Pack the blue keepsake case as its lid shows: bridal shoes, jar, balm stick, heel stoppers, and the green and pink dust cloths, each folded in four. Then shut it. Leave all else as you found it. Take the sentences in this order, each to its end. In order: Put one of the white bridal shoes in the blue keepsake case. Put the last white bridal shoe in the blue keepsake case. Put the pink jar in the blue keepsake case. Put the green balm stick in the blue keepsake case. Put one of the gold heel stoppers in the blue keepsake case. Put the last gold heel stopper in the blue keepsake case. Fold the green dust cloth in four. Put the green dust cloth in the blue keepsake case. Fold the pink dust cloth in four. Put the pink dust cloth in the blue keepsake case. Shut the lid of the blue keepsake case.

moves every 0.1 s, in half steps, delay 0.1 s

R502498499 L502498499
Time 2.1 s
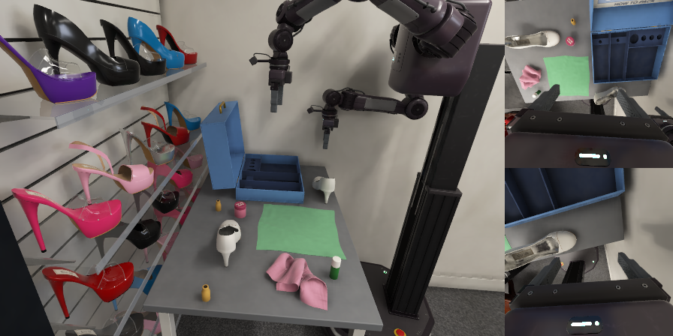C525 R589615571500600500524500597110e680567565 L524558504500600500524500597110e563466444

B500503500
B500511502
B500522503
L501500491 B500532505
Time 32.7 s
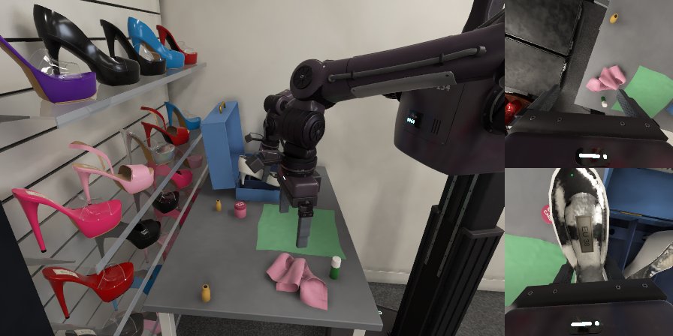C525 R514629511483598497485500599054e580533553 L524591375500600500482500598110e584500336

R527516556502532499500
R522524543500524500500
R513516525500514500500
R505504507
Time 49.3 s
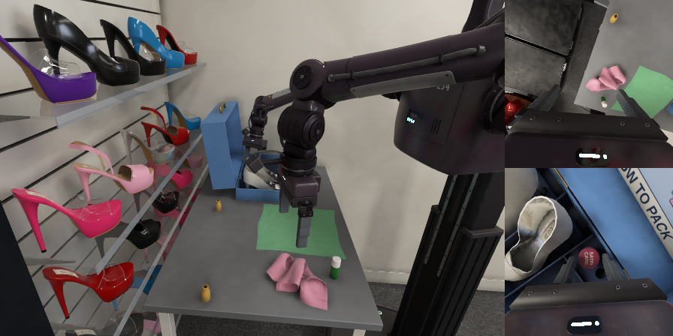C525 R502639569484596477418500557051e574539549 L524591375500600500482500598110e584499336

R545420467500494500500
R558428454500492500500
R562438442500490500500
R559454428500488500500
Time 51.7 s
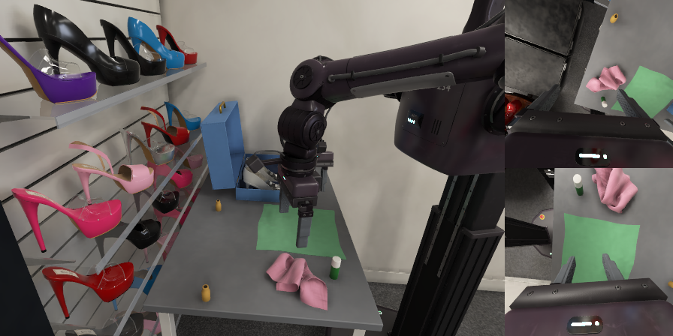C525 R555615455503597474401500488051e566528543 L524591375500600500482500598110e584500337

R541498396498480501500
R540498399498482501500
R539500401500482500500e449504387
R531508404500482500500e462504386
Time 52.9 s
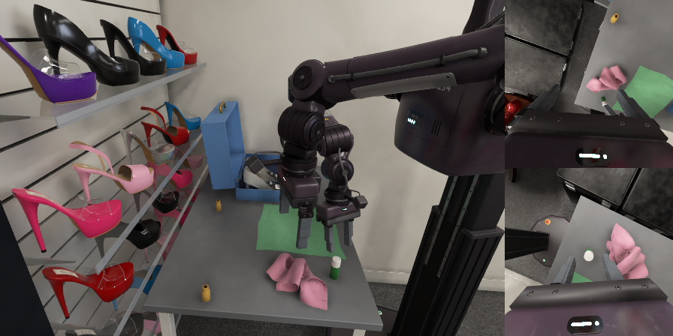C525 R563630406511597477410500457051e544537490 L524591375500600500482500598110e584500336

hold
hold
hold
R499498504
R500500506
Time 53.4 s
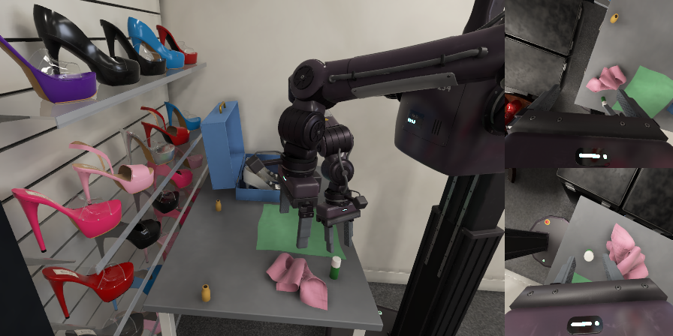C525 R563630406511597477410500457051e544537490 L524591375500600500482500598110e584500336

hold
hold
R501498502
hold
R501504502
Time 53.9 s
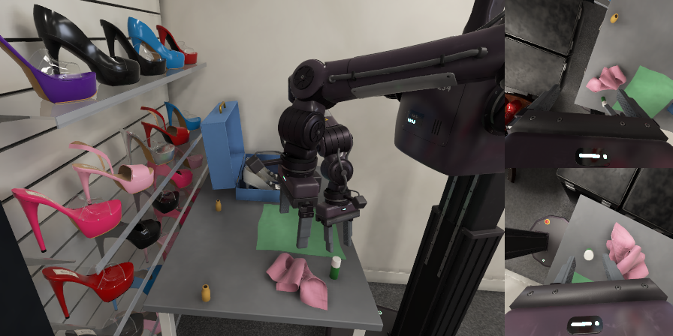C525 R563630407511597477410500457051e544537491 L524591375500600500482500598110e584500336

R503520501
R505538502
R503552503
R503554501
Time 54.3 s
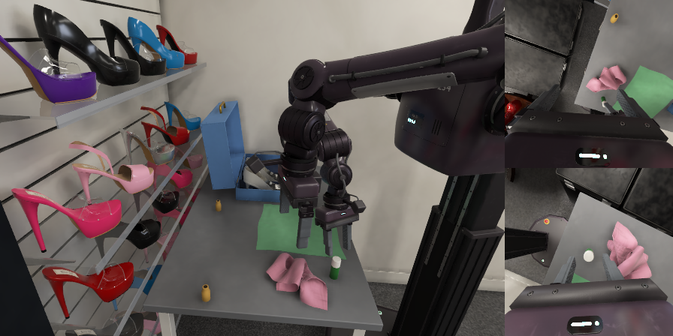C525 R563635407511597477410500457051e544540491 L524591375500600500482500598110e584500336

R503538501
R503520501
R503508501
hold
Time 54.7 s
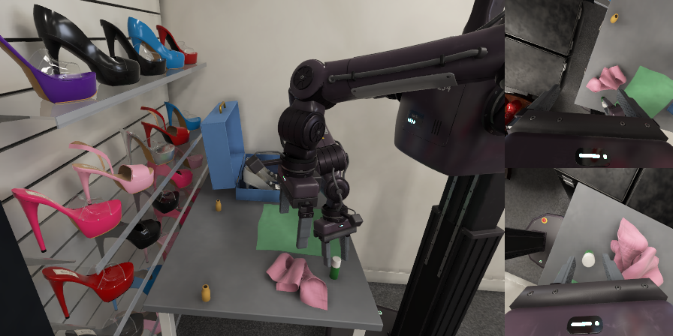C525 R563644407511597477410500457051e545545489 L524591375500600500482500598110e584500336

hold
R501498502500500500460
R501498502500500500460
R501498502500500500460
R503498501500500500460
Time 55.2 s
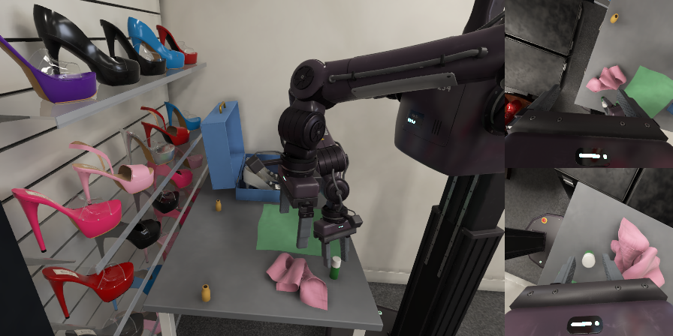C525 R563644407511597477410500457045e545545489 L524591375500600500482500598110e584500336

R503498501500500500470
hold
hold
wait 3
R501478502e496482501
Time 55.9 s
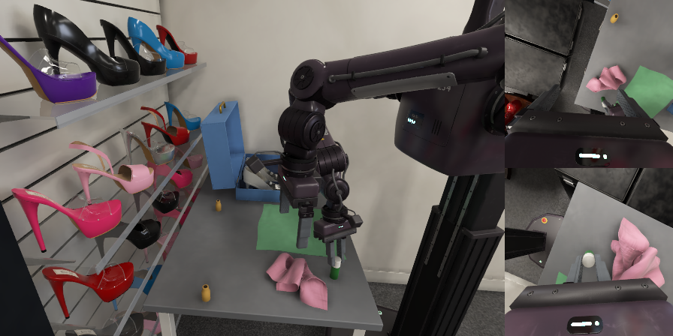C525 R563644407511597477410500457023e545545489 L524591375500600500482500598110e584500336

R502456506
R504438522500506500500
R506426540500512500500
R506422559498516501500
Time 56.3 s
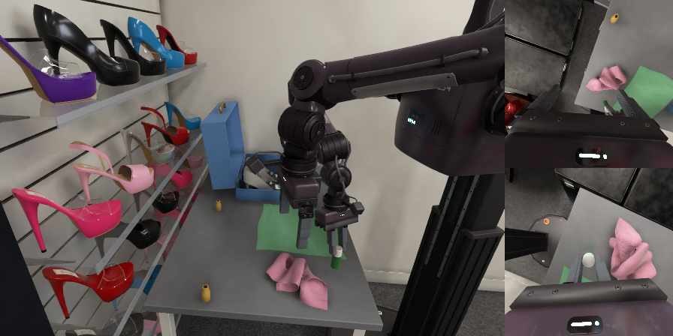C525 R563634410510597477408500460023e544540492 L524591375500600500482500598110e584500336

R508424571500518500500e509456578
R508426576500518500500e516456581
R507426574500518500500e523458583 Le494500506
R505432575499520498500e533462586
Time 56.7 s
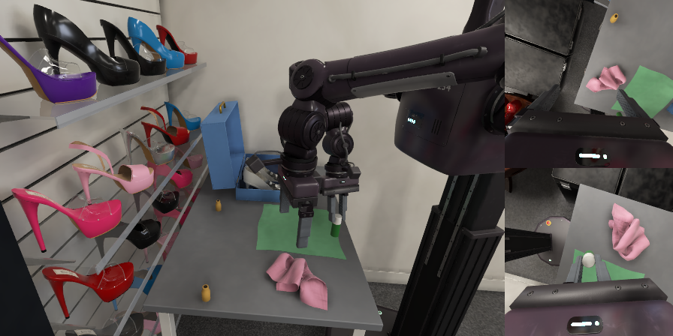C525 R564617425506597475404499473023e546531510 L524591375500600500482500598110e584500336

R502438578501522497500
R495448582502522499500
R490460586502522499500
R484472591500524500500
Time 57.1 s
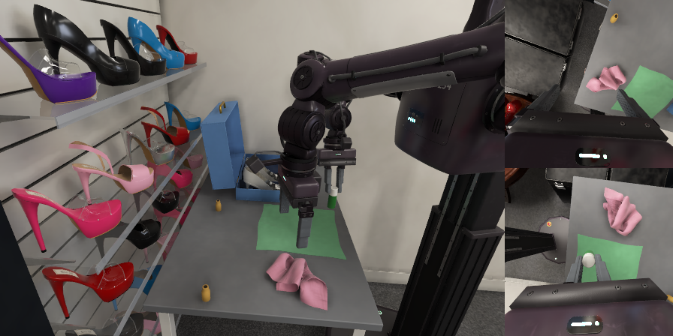C525 R564604442503597474401500489023e555524529 L524591375500600500482500598110e584499336

R477484595500524500500
R471492597500524500500
R469498598500526500500
R467500599502526499500
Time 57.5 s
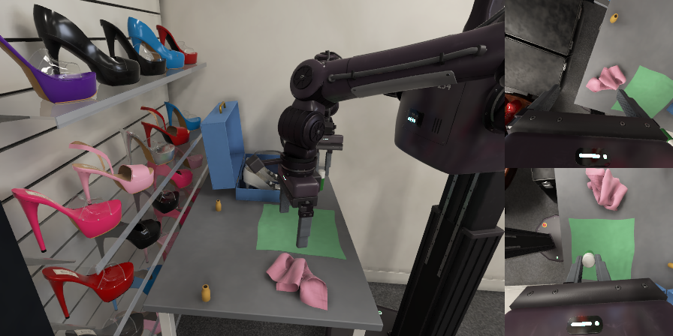C525 R558601463498596474400500508023e575525550 L524591375500600500482500598110e584499336

R467500599502526499500
R469498598500526500500
R467498599501526502500
R467498599503526501500e567514516
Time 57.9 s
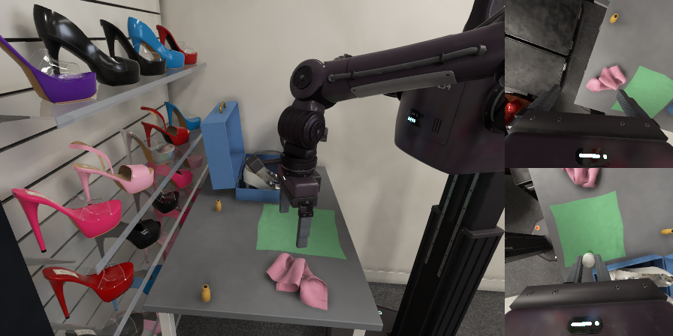C525 R550601485493596474404500527023e597528561 L524591375500600500482500598110e584499337

R469498598502526499500e554516508
R467498599500526500500e546514505
R467498599501526502500e537510504
R469500598503526501500
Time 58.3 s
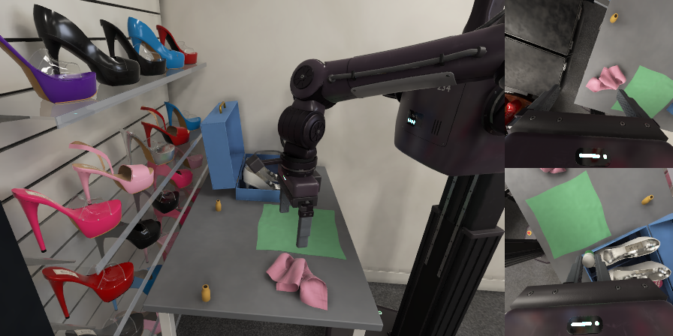C525 R543601507488596476411500546023e611531564 L524591375500600500482500598110e584500337

R469500598502526499500
R467498599500526500500e509486501 Le497502503
R467500597500526500500
R465508593503526501500
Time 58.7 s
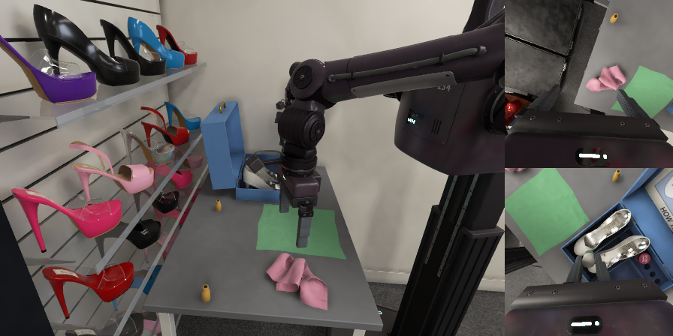C525 R535602530484597479422501562023e617531564 L524591375500600500482500598110e584500337

R462514590503524501500
R458522585501522502500
R455530582501522502500
R452538579502520499500
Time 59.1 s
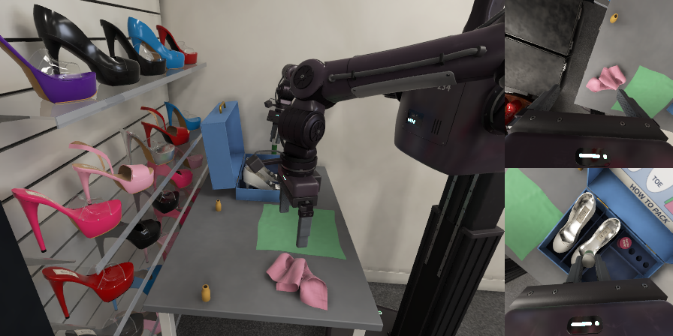C525 R526606549480596482434500575023e614530564 L524591375500600500482500598110e584500337

R450546573502518499500
R448550569501518502500
R449550571501520502500
R449550571503520501500
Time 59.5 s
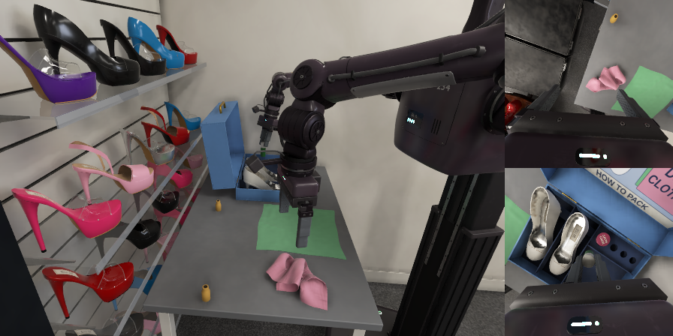C525 R515617566479597485445501584023e602530562 L524591375500600500482500598110e584500337

R450550569503518501500
R457540553501514502500
R470526536501510502500
R487510517
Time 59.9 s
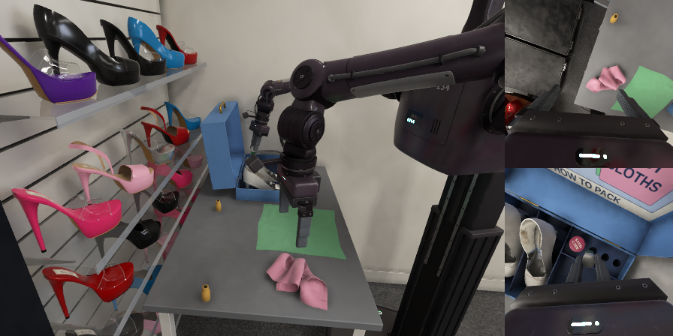C525 R504627580477596488456500590023e586534557 L524591376500600500482500598110e584500336

hold
hold
hold
hold
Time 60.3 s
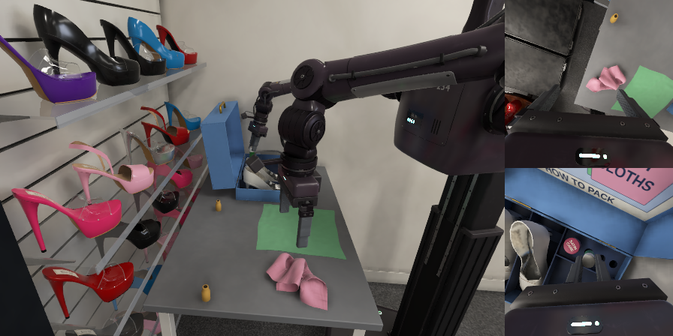C525 R503627582476596489457500590023e583535555 L524591375500600500482500598110e584500336

hold
R502500495
R506498494
hold
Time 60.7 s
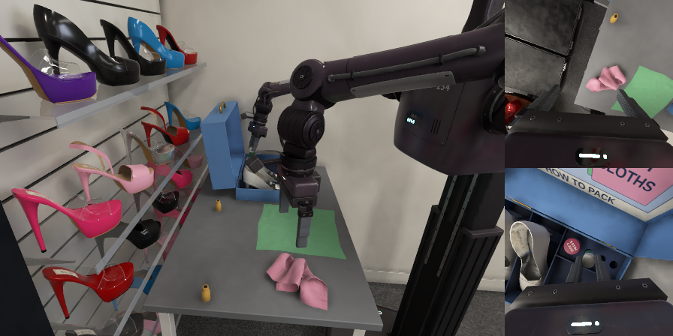C525 R503628581476596489457500590023e583535555 L524591375500600500482500598110e584500336

R505496496
hold
hold
R501512497499500498500
R504524499
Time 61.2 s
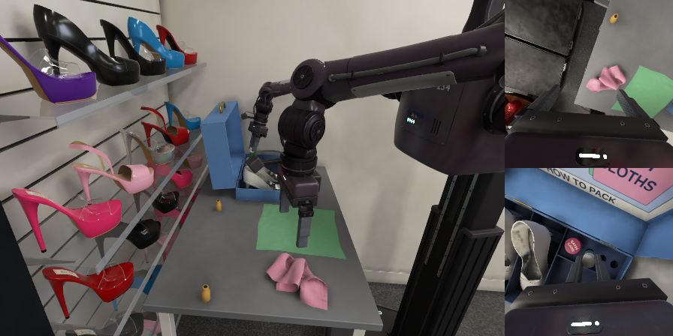C525 R503628581476596489457500590023e583535555 L524591375500600500482500598110e584500336

R504528499502500499500e481508490
R504526499
R503516497
R504508499
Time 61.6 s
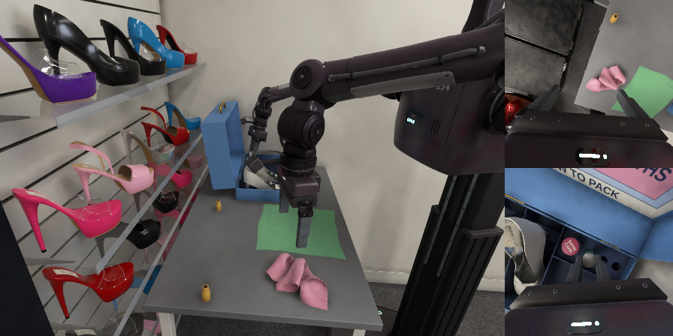C525 R503634581477597489457500590023e581537553 L524591375500600500482500598110e584500336

R504508499
R504514499
R503522497
R503528497
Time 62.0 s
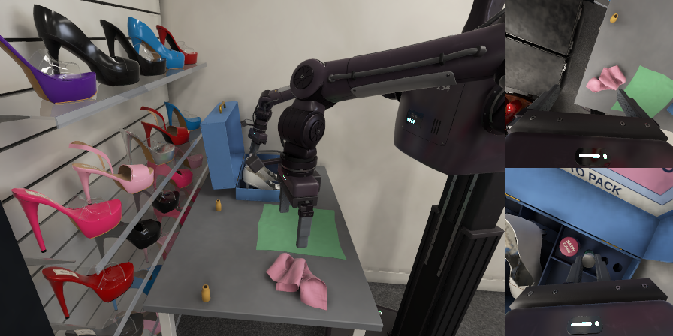C525 R503637581477597489457500590023e580538553 L524591375500600500482500598110e584500336

R504522499
R504514499
hold
hold
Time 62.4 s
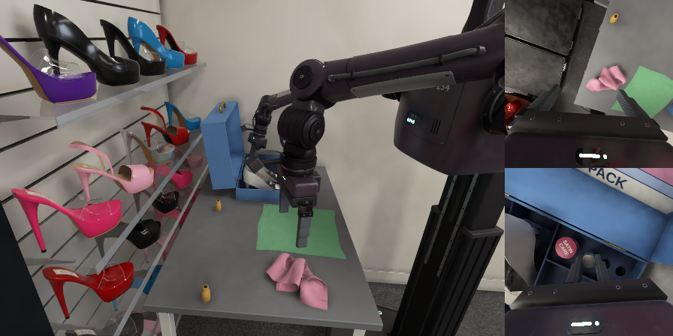C525 R503642581477597489457500590023e578541551 L524591375500600500482500598110e584500336

R503496497
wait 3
R506496498
hold
hold
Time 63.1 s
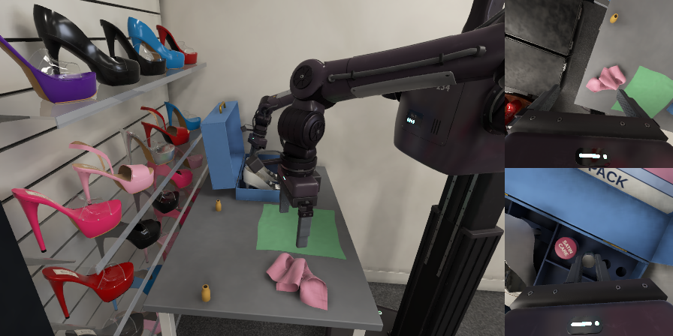C525 R503643581477597489457500590023e578541551 L524591375500600500482500598110e584500336

R504496499
hold
hold
R503496497500500500510
R503496497500500500509
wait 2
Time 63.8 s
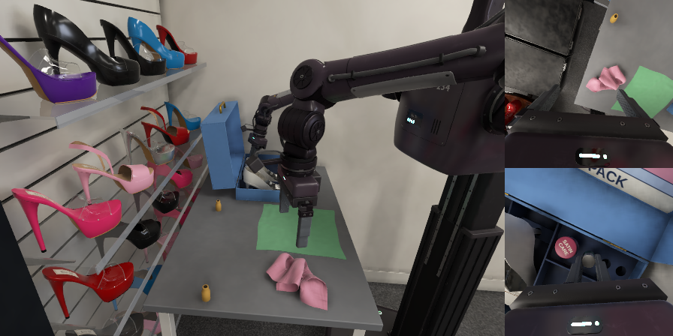C525 R503642581477597489457500590023e578541551 L524591375500600500482500598110e584500336

hold
hold
R506484498
R508458497
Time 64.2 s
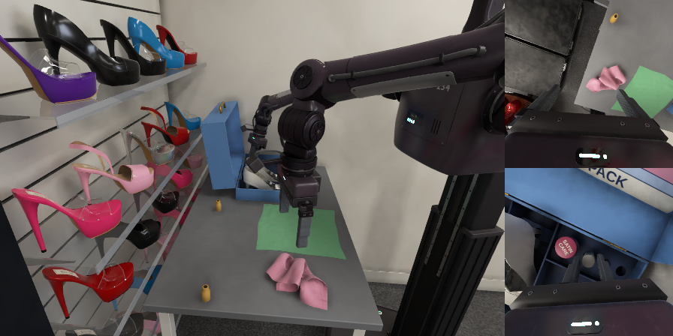C525 R503642581477597489457500590032e578541551 L524591375500600500482500598110e584500336

R522436490500502500500
R546422479
R561418474500504500500
R563418469
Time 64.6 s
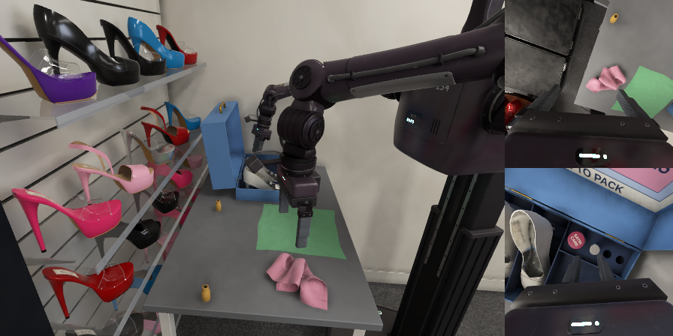C525 R510628579477597490458500591032e589534558 L524591375500600500482500598110e584500336

R551428458499504503511
R532444446499508503500
R512460432498510501500
R494476419498512501500
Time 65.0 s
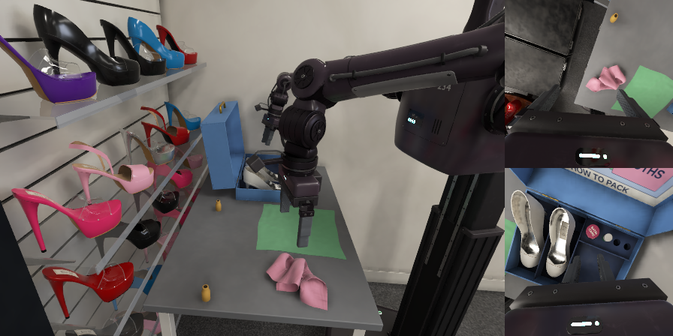C525 R519614569475596491463499593032e607529563 L524591375500600500482500598110e584500336

R480486407499514503500
R471494400499516504500
R466496398499518504500
R465498396498516505500
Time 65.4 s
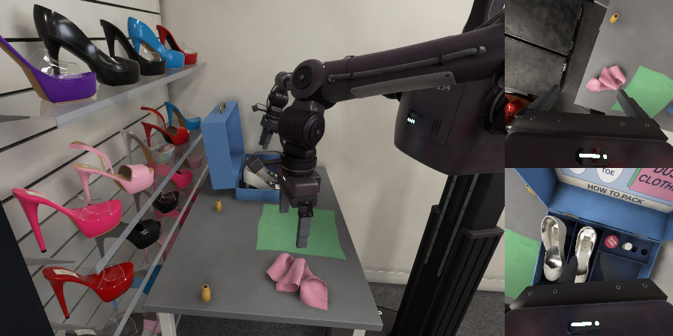C525 R514612549472596493474499596043e607529563 L524591375500600500482500598110e584500337

R465498396498516505500
R467498397499516504500
R466498398499516504500e430502476 Le495504504
R466498398499518504500
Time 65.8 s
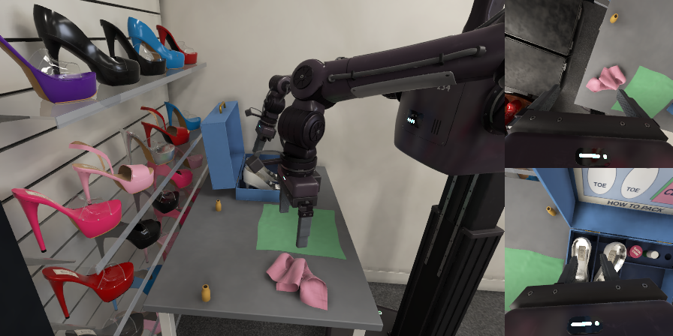C525 R506612527468595496486499599043e596531561 L524591375500600500482500598110e584500337

R464496398499518504500
R466502400499516504500
R461508410498514505500
R455518423499512503500
